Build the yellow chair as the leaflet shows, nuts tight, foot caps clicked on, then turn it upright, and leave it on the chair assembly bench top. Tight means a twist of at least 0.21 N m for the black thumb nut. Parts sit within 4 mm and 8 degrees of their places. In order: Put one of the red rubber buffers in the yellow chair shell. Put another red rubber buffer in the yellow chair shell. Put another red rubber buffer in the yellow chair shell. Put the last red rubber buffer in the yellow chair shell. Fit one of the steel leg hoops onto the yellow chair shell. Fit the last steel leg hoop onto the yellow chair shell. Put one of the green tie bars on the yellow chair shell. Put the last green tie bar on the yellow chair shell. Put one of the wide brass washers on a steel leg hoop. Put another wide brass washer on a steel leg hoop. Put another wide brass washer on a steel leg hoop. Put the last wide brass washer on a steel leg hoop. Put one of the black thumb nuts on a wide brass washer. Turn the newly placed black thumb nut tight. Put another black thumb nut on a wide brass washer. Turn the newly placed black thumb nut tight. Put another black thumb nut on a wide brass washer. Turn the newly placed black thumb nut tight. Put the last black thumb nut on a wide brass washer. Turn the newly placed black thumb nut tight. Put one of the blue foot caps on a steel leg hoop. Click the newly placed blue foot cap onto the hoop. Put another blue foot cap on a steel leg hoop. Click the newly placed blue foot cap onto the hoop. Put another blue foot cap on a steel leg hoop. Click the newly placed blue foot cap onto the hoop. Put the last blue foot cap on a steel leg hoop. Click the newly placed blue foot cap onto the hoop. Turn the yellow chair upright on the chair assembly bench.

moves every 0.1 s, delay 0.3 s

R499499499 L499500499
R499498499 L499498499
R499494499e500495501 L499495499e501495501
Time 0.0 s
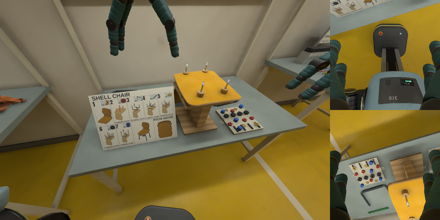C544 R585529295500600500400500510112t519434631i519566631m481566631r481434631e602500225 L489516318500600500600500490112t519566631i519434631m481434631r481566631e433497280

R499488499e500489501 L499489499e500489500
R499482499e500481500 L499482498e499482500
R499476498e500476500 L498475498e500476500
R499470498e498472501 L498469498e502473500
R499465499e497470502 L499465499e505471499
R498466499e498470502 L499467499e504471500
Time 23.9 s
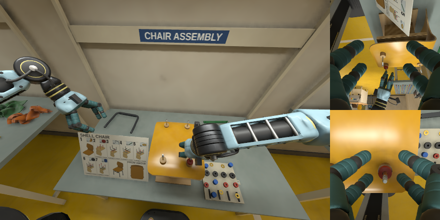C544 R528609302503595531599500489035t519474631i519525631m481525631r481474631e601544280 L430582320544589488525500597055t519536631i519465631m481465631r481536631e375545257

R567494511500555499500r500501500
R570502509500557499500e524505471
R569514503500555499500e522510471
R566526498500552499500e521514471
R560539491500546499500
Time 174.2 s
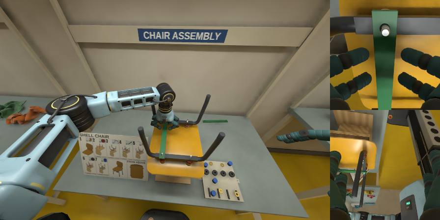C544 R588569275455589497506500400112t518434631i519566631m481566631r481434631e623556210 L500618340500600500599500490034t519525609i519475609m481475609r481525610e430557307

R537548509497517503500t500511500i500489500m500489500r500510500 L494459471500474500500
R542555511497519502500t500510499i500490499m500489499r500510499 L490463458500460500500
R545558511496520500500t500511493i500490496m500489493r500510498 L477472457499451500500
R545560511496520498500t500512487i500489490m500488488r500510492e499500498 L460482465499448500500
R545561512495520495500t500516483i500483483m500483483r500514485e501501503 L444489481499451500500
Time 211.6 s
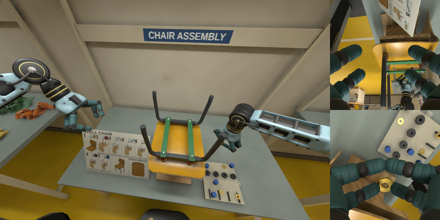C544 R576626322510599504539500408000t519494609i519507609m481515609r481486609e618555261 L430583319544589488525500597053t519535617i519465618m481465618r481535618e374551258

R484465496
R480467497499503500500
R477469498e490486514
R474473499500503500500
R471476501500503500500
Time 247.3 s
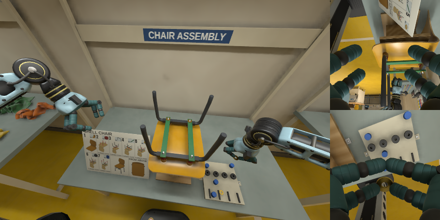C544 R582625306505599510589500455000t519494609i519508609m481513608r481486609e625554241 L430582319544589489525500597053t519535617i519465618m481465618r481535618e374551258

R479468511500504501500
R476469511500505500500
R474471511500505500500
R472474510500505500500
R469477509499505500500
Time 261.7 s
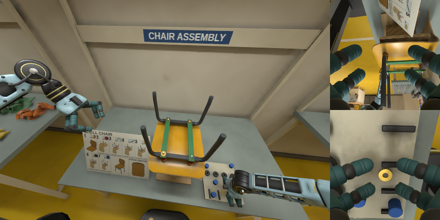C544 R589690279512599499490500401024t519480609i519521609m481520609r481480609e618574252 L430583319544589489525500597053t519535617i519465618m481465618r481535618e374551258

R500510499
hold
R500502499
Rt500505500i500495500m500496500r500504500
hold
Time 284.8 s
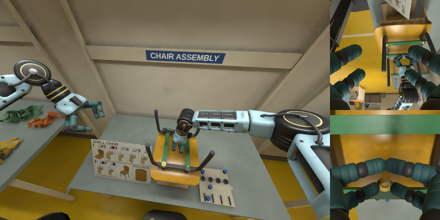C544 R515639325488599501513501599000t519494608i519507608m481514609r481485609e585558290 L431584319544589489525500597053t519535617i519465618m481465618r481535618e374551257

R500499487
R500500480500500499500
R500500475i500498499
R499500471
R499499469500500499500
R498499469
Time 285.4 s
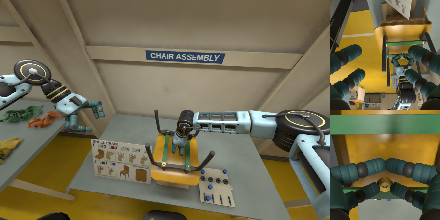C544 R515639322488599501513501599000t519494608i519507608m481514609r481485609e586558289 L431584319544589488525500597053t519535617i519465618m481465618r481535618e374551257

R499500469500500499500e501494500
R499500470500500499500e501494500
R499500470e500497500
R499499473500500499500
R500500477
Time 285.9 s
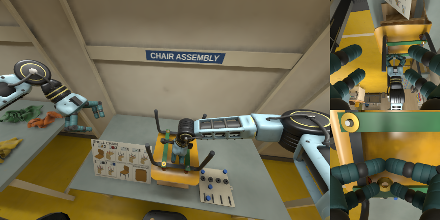C544 R514639311489599501513500599000t519494608i519507608m481514609r481485609e588557289 L431584319544589488525500597053t519535617i519465618m481465618r481535618e374551257

R500500485
hold
hold
R501499498
hold
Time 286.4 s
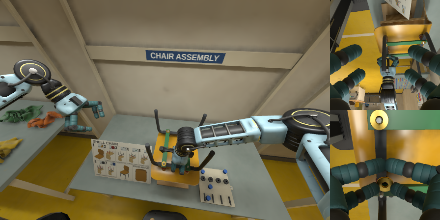C544 R513639302491600502513499599000t519494608i519507608m481514609r481485609e589556289 L431583319544589489525500597053t519535617i519465618m481465618r481535618e374551258

hold
R510500497
R518501495
R526502493500500501500
R528503492
R523504493500500501500
R515505495
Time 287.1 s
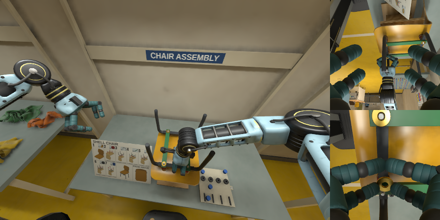C544 R514639301491600501513500599000t519494608i519507608m481514609r481485609e591556287 L431583319544589489525500597053t519535617i519465618m481465618r481535618e374551257

R508505497
R503506499
R502506499
R501507499
R501507499
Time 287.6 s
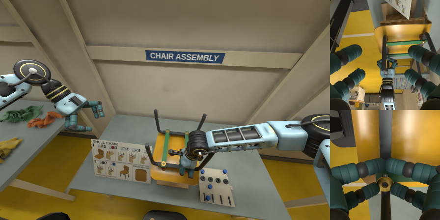C544 R522640299489599502513500599000t519494608i519507608m481514609r481485609e597556283 L430583319544589489525500597053t519535617i519465618m481465618r481535618e374551258

R501508499
R501507499
R501507499
R501505499
hold
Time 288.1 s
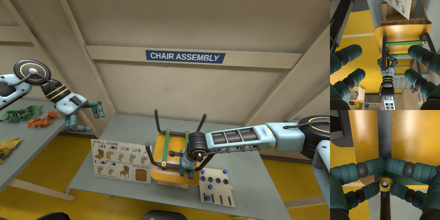C544 R523643299490599501513500599000t519494608i519507608m481514609r481485609e597557283 L430583319544589489525500597053t519535617i519465618m481465618r481535618e374551257

hold
hold
hold
Rt500499500i500500499
Rt500494500i500505500m500500499r500500499
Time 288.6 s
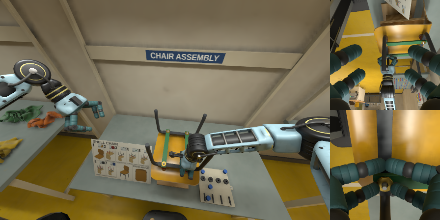C544 R523645299490599501513500599000t519494608i519507608m481514609r481485609e597558283 L430583319544589489525500597053t519535617i519465618m481465618r481535618e374551257

Rt500489501i500510501m500503500r500497500
Rt500489501i500511501m500504500r500496500
hold
Rt500497500i500503500
Ri500501500
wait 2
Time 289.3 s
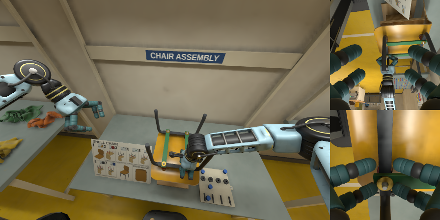C544 R523645299490599501513500599019t519482610i519518609m481518609r481482609e597558283 L430583319544589489525500597053t519535617i519465618m481465618r481535618e374551257

hold
Lt500502502i500498502m500498502r500502502
Lt500509508i500491508m500491508r500509508
Lt500520512i500480512m500480512r500520512
Lt500523511i500476511m500476511r500524511
Lt500518506i500480506m500479506r500520506
Li500487502m500487502r500513502
Lt500505500r500506500
hold
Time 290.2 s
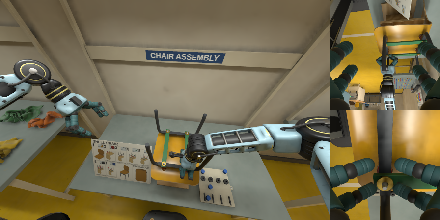C544 R523645299490599501513500599021t519481609i519518609m481518609r481481609e597558283 L430583319544589489525500597083t519550628i519451627m481451627r481549628e374551257

hold
R501490498 L502504503494497496500t500489500i500512500m500512500r500488500
R501480500 L503509507487494491500
R502468510 L505516512479491486500t500490499i500511499m500511499r500489499
R504463523 L508521516474488483500t500490499i500510499m500511499r500490499
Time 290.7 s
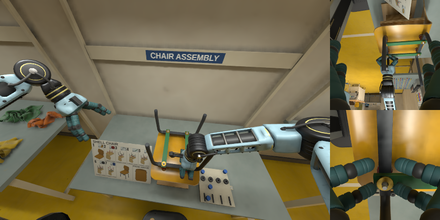C544 R523645299490599501513500599021t519481609i519518609m481518609r481481609e597558283 L430583319544589488525500597112t519565631i519434631m481434631r481565631e374551257

R508464539 L511526519470485482500t500489500i500511500m500512500r500489500
R514470550 L514528521467483483500t500488500i500512500m500513500r500488500
R528476551 L519531523465482484500t500488500i500512500m500513500r500488500
R543482542 L524534525463481486500t500489500i500512500m500512500r500488500
R557488526e527493477 L532538525462479488500t500488500i500512500m500512500r500488500
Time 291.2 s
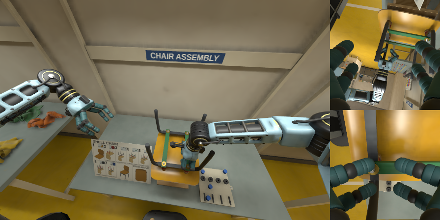C544 R524633307490599502513500599021t519481609i519518609m481518609r481481609e599553283 L433590324563572470514527595076t519545631i519453631m481454631r481547631e377555266

R566494511e535494468 L539541525461478490500t500488500i500512500m500512500r500488500e532529535
R571498500 L545544523462478493500t500488500i500512500m500512500r500488500
R572499495 L549545523464478495500t500488500i500512500m500512500r500488500
R570500493 L552546521466479497500t500494500i500512500m500510500r500489500
R566500493 L553546520468480499500t500495500i500505500m500505500r500494500
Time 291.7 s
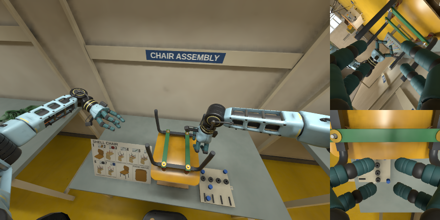C544 R543627319489599501513500599021t519481609i519518609m481518609r481481609e606550276 L444604334583540461500570571040t519527631i519470631m481472631r481529631e387565279

R555500494 L553545517471481500500t500499500i500502500r500498500
R543500495 L551542515474482501500t500494498i500506498m500506498r500494498
R526500496 L544534512479485501500t500499500i500501500m500501500r500499500
R513500497 L534526509485488502500t500496499i500506498m500505498r500494498
L521516505491492501500t500502501i500500501m500499501r500500501
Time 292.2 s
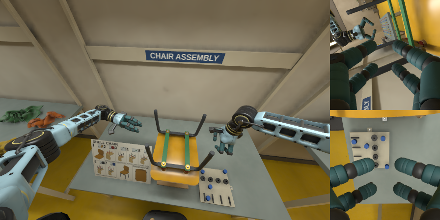C544 R568628318489599502513500599021t519481609i519518609m481518609r481481609e618551259 L464622343593521471489594531019t519517631i519482631m481482631r481518631e401578289

hold
Lr500502501
Li500499500
hold
hold
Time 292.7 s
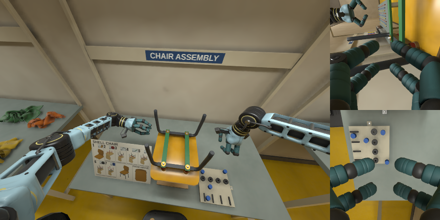C544 R573628317489599502513500599021t519481609i519518609m481518609r481481609e620551255 L475630346596518479485598512015t519516631i519484631m481484631r481515631e409584291

hold
hold
R499499499 L500499499
hold
hold
R499499499
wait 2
Rt500499502i500502502m500502502r500498502
Rt500489513i500512513m500512513r500489513
Rt500473520i500529521m500529521r500471521
Rt500463518i500540519m500540519r500460519
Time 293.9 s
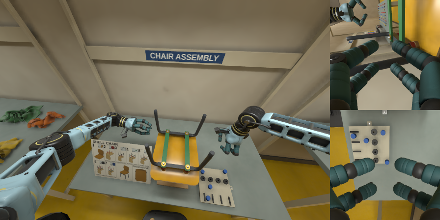C544 R573628317490599501513500599021t519481609i519518609m481518609r481481609e620551255 L476630346596518480484598512016t519516631i519484631m481484631r481516631e409584291

Rt500466508i500534510m500534510r500465510
Ri500519502m500519502r500480502
Rt500491499i500510499m500510499r500490499
hold
hold
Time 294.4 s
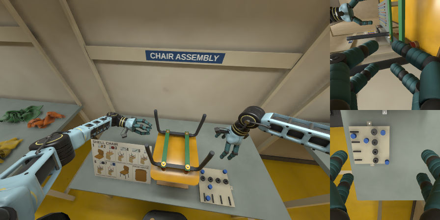C544 R573628317490599501513500599104t519439632i519559632m481559632r481440632e620551255 L476630346596518480484598512016t519516631i519484631m481484631r481516631e409584291

R500502499 L500500498
R500507499e499505502 L500505498e501506502
R500515499e499513502 L500514498e501514502
R499523499e499522502 L500523499e503523502
R499530499e499528503 L500531499e506529502
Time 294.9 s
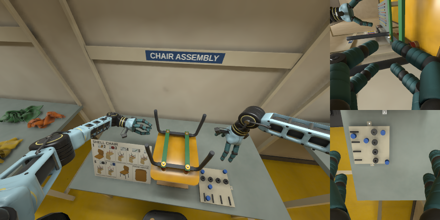C544 R573628317490599501513500599112t519434631i519566631m481566631r481434631e620551255 L476630346596518480484598512016t519516631i519484631m481484631r481516631e409584291

R499533499e499529503 L500533499e507531502
R500531499e499529502 L500531499e505531502
R500530499e499529502 L500530498e503530501
R500528499e499529501 L500528498e502530501
R500528498e499530501 L500528498e502530501
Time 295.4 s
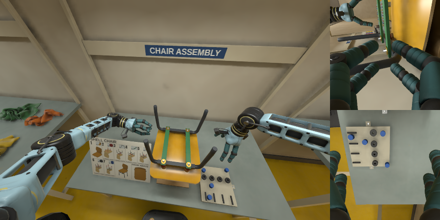C544 R573629317490599501513500599112t519434631i519566631m481566631r481434631e620550256 L476632346596518480485598512016t519516631i519484631m481484631r481516631e410583291

R500528499e499530501 L500528499e502529501
R500529499e499530501 L500528499e502530501
R500528499e499530501 L500528499e502530501
R500524499e500528500 L500524498e499528500
R499517499e500522500 L500517498e497521500
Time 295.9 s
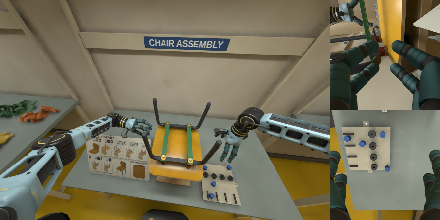C544 R573629317490599501513500599112t519434631i519566631m481566631r481434631e620550256 L476632346596518480484598512016t519516631i519484631m481484631r481516631e410583291

Le498512500
hold
hold
hold
L507500498
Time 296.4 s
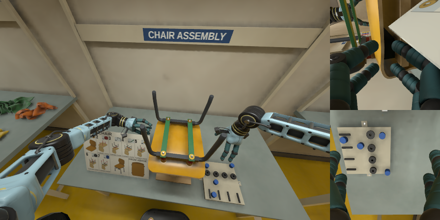C544 R573627317490599501513500599112t519434631i519566631m481566631r481434631e620550256 L476630346596518480484598512016t519516631i519484631m481484631r481516631e409584291

L514499497
L520498497
L521498496
L519497497
L517496496
L515496497
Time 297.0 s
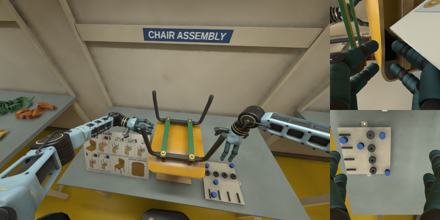C544 R573627317490599501513500599112t519434631i519566631m481566631r481434631e620550256 L479630346596518480485598512016t519516631i519484631m481484631r481516631e409584291

L514496497
L510497498
hold
hold
L500499498
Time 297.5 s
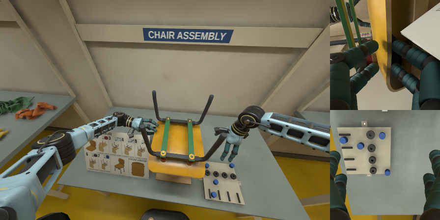C544 R573628317490599501513500599112t519434631i519566631m481566631r481434631e620550256 L486629345596518480484598512016t519516631i519484631m481484631r481516631e410584292

hold
hold
hold
L500501499t500494500i500505500m500505500r500494500
L500502499
Lt500494500m500506500r500499500
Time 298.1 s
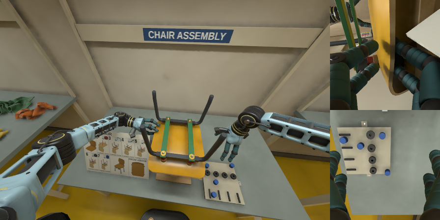C544 R573628317490599501513500599112t519434631i519566631m481566631r481434631e620550256 L488628345596518480484598512016t519516631i519484631m481484631r481516631e410584291

Lt500501499i500505500m500506500
Li500505500m500506500r500502499
Li500505500m500506499
Lt500494498i500507497m500508496r500491497
Lt500483493i500522487m500523486r500475488
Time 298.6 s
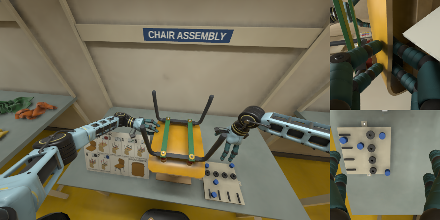C544 R573628317490599501513500599112t519434631i519566631m481566631r481434631e620550256 L488629345596518480485598512006t519513631i519490631m481490631r481514632e411584292

Lt500474486i500534475m500534474r500463476
Lt500473484i500536471m500537470r500461472
R501501498500504500500t500502501i500497501m500496501r500503501 Lt500474484
R504505496500512500500t500506502i500491503m500491503r500509503 Li500535472m500536471
R508511494499523500500t500511500i500490500m500489500r500511500 L498500499500500501500
R513518491499536499500t500510499i500490499m500490499r500509499
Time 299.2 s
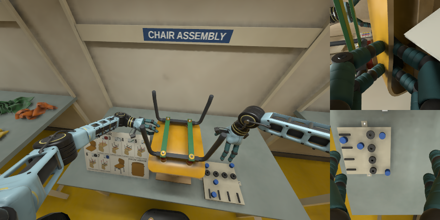C544 R573628317490599501513500599112t519434631i519566631m481566631r481434631e620550256 L488629345596517480485598512001t519510630i519494630m481494630r481512630e411584292

R516523489498546499500t500508498i500493498m500492498r500507498
R518527488498553498500t500510499i500491499m500490499r500508499
R519529488498556498500t500512500i500489500m500489500r500510500
R520529488499558498500t500513500i500489500m500488500r500511500
R521530487499558498500t500513500i500489500m500488500r500511500e503506492
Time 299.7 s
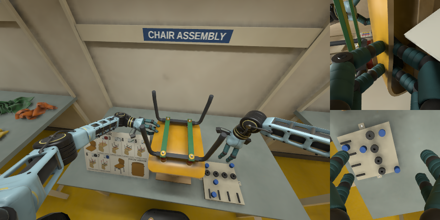C544 R575631316491600503538501592093t519445631i519555632m481554632r481445632e621552253 L488629345596517480485598512000t519510630i519494630m481494630r481511630e410584292

R521530487499559498500t500512500i500489500m500488500r500511500e501506496
R521532486498559499500t500512500i500489500m500488500r500511500
R522534486498559499500t500512500i500488500m500488500r500511500
R522537486498559500500t500512500i500488500m500488500r500512500
R524540486498559500500t500505500i500487500m500490500r500512500
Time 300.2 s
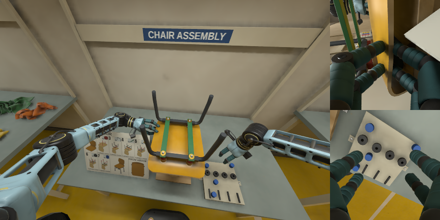C544 R584644311497600506595501532057t519466631i519539631m481536631r481461632e622555249 L488629345596517480485598512000t519510630i519494630m481494630r481511630e410584292

R524542485498559500500t500504500i500494500m500495500r500506500
R525543485498559500500i500494499m500496500r500507499
R525543485499558501500t500503500i500496499m500496499e496513506
R524541486499556501500t500506498i500491497m500491497r500509497 Li500534474m500536472
R521537487499549501500t500499500i500499500m500499500r500502500
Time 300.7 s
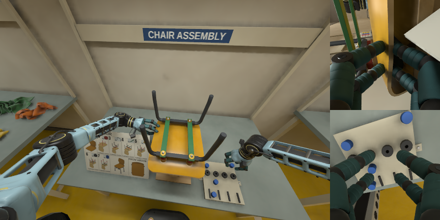C544 R594660306500600503588501453027t519479631i519522632m481521631r481476632e622560249 L488629345596517480485598512000t519510630i519494630m481494630r481511630e410584292

R518529489499540500500t500498501m500502501
R512520492500528500500t500497501
R506510495500516500500
R502504498
hold
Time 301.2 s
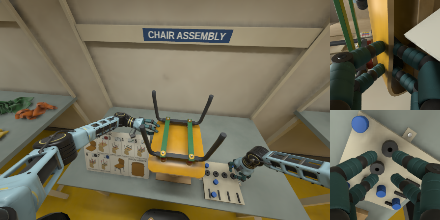C544 R602675301500600500540500408018t519483630i519517630m481516630r481482630e620565250 L488629345596517480485598512001t519510630i519494630m481494630r481511630e410584292

hold
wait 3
R498499499
hold
Lr500462471
hold
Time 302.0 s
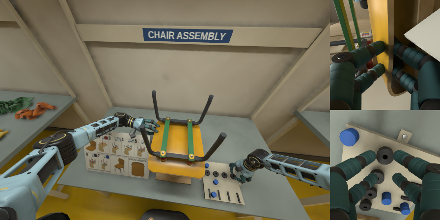C544 R605679299500600500522500402022t519481631i519519631m481519631r481481631e620566251 L488629345596517480485598512001t519510630i519494630m481494630r481511630e410584292

hold
R499506500
R499514500
R499520499
R499521499
R499520499
R499517499
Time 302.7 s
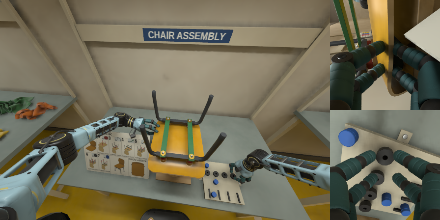C544 R605680299500600500522500402022t519481631i519519631m481519631r481481631e620567252 L488629345596517480485598512001t519510630i519494630m481494630r481511630e410584292

R498512499
R499506499 Lm500535473
hold
Rt500505500i500496500m500495500r500505500
hold
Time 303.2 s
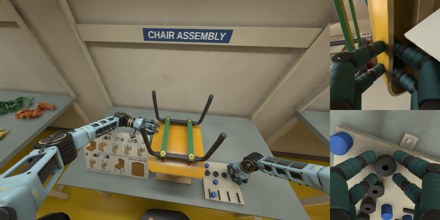C544 R605688299499600500522500402022t519481631i519519631m481519631r481481631e617572255 L488629345596517480485598512001t519510630i519494630m481494630r481511630e410584292

Rt500505500i500495500m500495500r500505500
Rt500505500i500496500m500495500r500505500
Rt500505500i500496500m500495500r500505500
Rt500505500i500495500m500495500r500505500
Rt500501499i500499499m500498499r500501499
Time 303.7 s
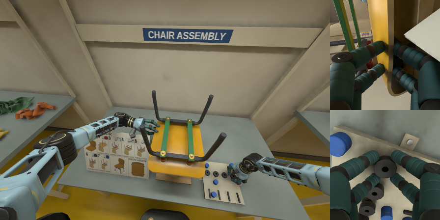C544 R604689299500600500522500402013t519486631i519515631m481514631r481486631e617572255 L488629345596517480485598512001t519510630i519494630m481494630r481511630e410584292

Rt500505497i500492496m500491496r500508496
Rt500510495i500485493m500484492r500515493
Rt500513494i500481491m500480490r500519490 Lt500474483i500534475r500461470
Rm500482491r500518491
Rt500511495
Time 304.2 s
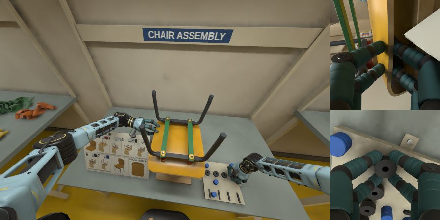C544 R605689299500600500522500402008t519489631i519513631m481512632r481488631e617572255 L488629345596517480485598512001t519510630i519494630m481494630r481511630e410584292

hold
hold
R499489500
R499478500
R498464501
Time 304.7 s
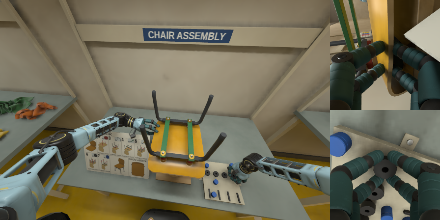C544 R605689299500600500522500402004t519491630i519511630m481509630r481491630e617572255 L488629345596517480485598512000t519510630i519494630m481494630r481511630e410584292

R496454502
R492445507500498500500
R487439513500497500500
R483435518499495500500e507476491
R480433521499494500500
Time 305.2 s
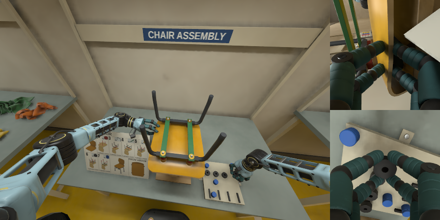C544 R604680300500600500522500402004t520491630i519511630m481509630r481491630e620567251 L487629345596517480485598512000t519510630i519494630m481494630r481511630e410584292

R477432521499493500500t498510496m500488494r500512494
R473432520499494500500
R470433517499494500500
R467434515499494500500
R464435512499494500500
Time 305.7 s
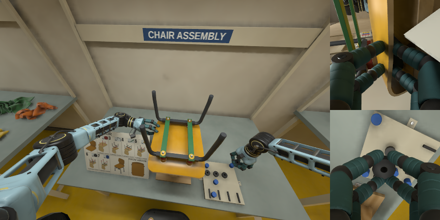C544 R598653307500600501528501404004t520491630i519511630m481506629r481493629e623559246 L488629345596517480485598512000t519510630i519494630m481494630r481511630e410584292

R461435510499494500500
R459436509500495500500i501482491m501488494r501512494e493483518
R458436508500495500500e491482522
R456438508499495500500e489479525
R452442508499495500500
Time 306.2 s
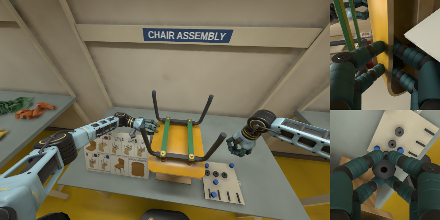C544 R585627313500600500536500407004t520491630i519511630m481506629r481493629e622553248 L488629345596517480485598512000t519510630i519494630m481494630r481511630e410584292

R445449509499494500500
R439457510499494500500t498511495i501482491m501488495r501512495 Li500533476m500535474r500461469
R433468510499494501500i501482491m501488495r501512495
R429478510500495501500i501482491m501488495r501512495
R426488509500495501500i501482491m501488494r501512494e457487546
